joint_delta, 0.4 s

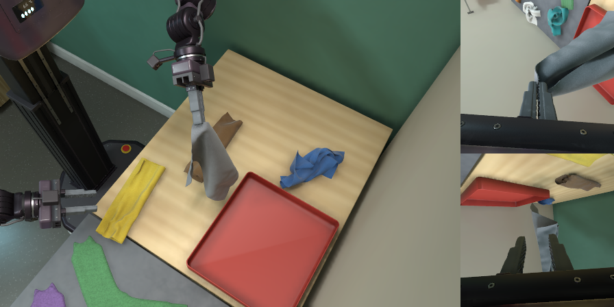R joints -42 21 17 102 -50 20 -2, 327 -221 983, 68 67 -31, -70 71 0, 32. L joints 12 29 -20 121 -49 -33 116, 507 15 1205, 59 -66 -46, 4 60 -80, 2. Torso joints 946. Base. Camera 817 -381 1957, -24 42 -88, 85 53 2

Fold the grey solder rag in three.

L511506491497498500470498 B500500500
